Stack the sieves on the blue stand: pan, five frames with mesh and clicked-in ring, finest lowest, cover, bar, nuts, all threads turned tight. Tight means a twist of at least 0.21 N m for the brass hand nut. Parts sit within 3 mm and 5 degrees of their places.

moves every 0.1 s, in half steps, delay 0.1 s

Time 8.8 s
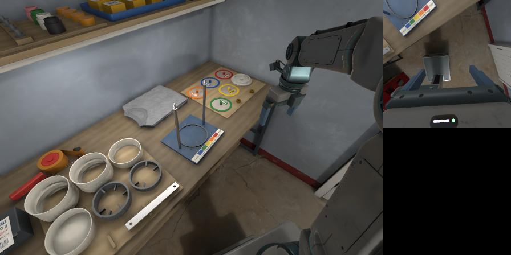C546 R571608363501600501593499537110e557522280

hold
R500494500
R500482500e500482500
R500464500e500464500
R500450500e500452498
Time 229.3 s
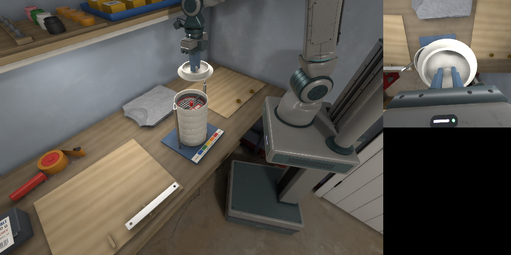C546 R500592421500600500562500578021e581506399

R482566441
R500578468
R510570489
R510554499
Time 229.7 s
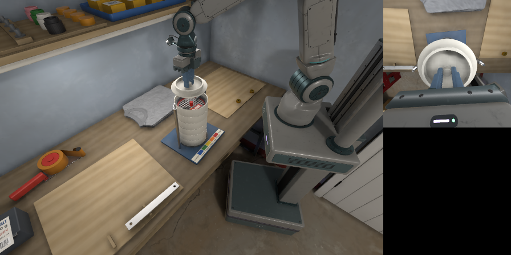C546 R495603408500600500562500578021e574508396

R506538501
R502520500
hold
hold
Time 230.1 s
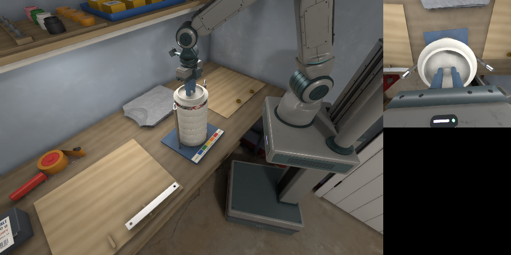C546 R496611408500600500562500579021e572509396

hold
R500500500
R500506500
R500510500e495504491
R500512500
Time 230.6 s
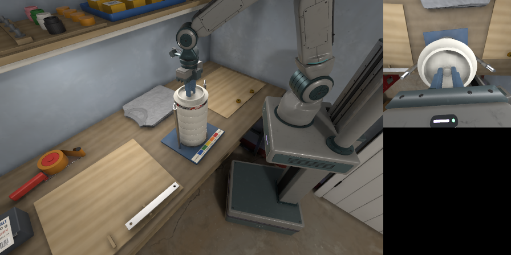C546 R496612408500600500562500579021e572510396

R500510498
R502510500
R502512502
R500512500
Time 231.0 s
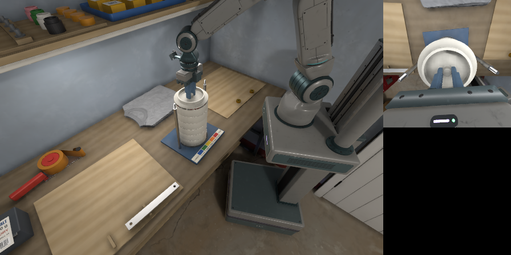C546 R496615408500600500562500579021e570510395

R500510500
hold
hold
R500500500
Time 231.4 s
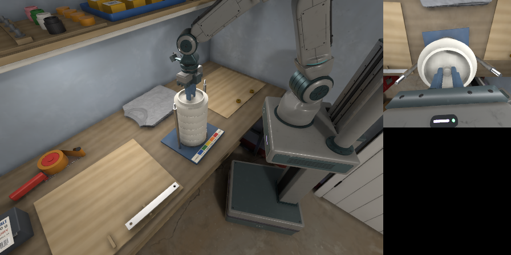C546 R496616408500600500562500579021e570511395

hold
hold
hold
R500500500500500500515
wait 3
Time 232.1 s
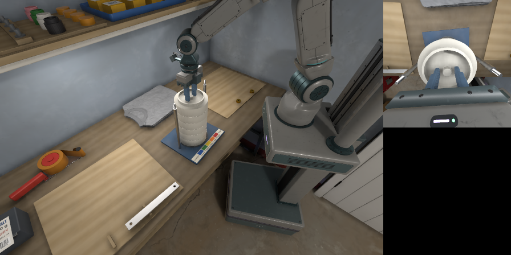C546 R496616408500600500562500579036e569511395

R502494500
R502476500
R499456494500498500500
R494442473500492500500
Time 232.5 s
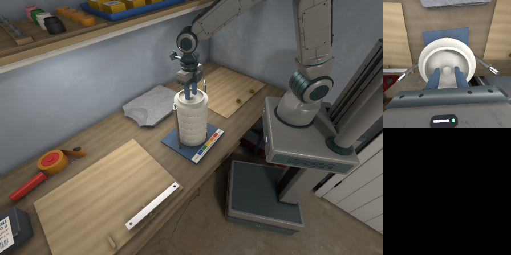C546 R496614408500600500562500579036e570510395

R487440446500484500514
R479452416500476500500
R472474399500468500500
R468504397500464498500
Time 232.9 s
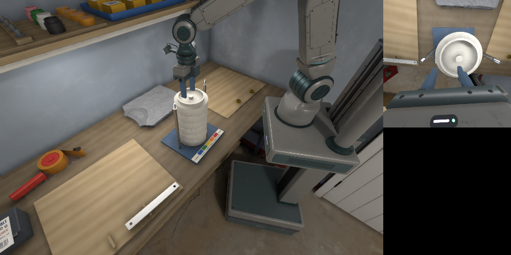C546 R493603396500600500552500586050e574509393

R465526400500462500500
R466544408500460500500
R469552417500460500500
R470558425500460500500
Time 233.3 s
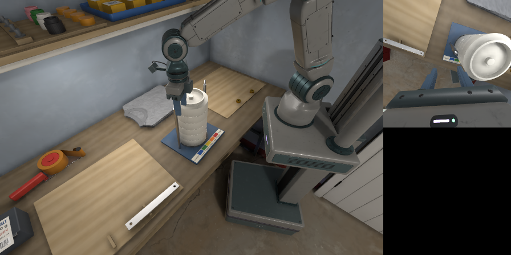C546 R486609376500600500526500596050e567513387

R471560431498460502500
R473562436498460502500
R470564437500462502500
R471566435500460500500
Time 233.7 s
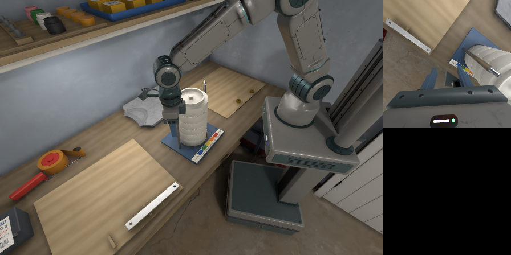C546 R480621362500600500499500600050e557520382

R472566438500460500500
R472566440498460500500
R472568438498462502500
R471570435500462502500
